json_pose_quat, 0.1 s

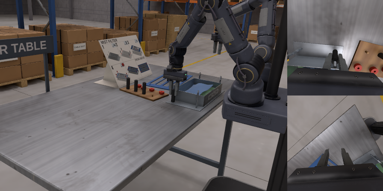R 389 -413 192, 0 0 -100, -82 57 0, 38. L 403 200 55, 0 0 -100, 100 0 0, 19. Base. Camera -144 1409 491, 49 -81 -33, -85 -53 5
{"right": {"position": [0.389, -0.413, 0.192], "rotation": [0.002, -0.461, 0.887, 0.000], "gripper": 0.038}, "left": {"position": [0.403, 0.200, 0.055], "rotation": [0.001, -0.707, -0.708, 0.000], "gripper": 0.019}, "base": [0.000, 0.000, 0.000]}

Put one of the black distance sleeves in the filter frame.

{"left": {"position": [0.403, 0.200, 0.050], "rotation": [0.001, -0.706, -0.708, 0.000], "gripper": 0.009}}
